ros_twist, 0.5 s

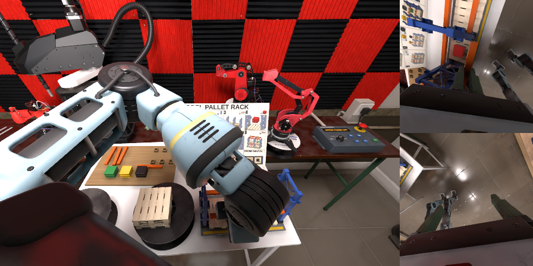R 338 -409 312, 0 -1 -100, 0 -100 1, 110. L 369 49 174, 25 16 -96, -83 -48 -29, 12. Base. Head 27 40. Camera 177 38 600, 68 35 -64, 45 -89 0

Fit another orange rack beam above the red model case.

right_twist: {linear: {x: 0.000, y: 0.000, z: 0.000}, angular: {x: 0.00, y: 0.00, z: 0.00}}
right_gripper: {position: 0.110}
left_twist: {linear: {x: 0.014, y: 0.009, z: -0.120}, angular: {x: 0.00, y: -0.02, z: 0.00}}
left_gripper: {position: 0.007}
cmd_vel: {linear: {x: 0.000, y: 0.000}, angular: {z: 0.000}}
head: {pan: 0.00, tilt: 0.00}
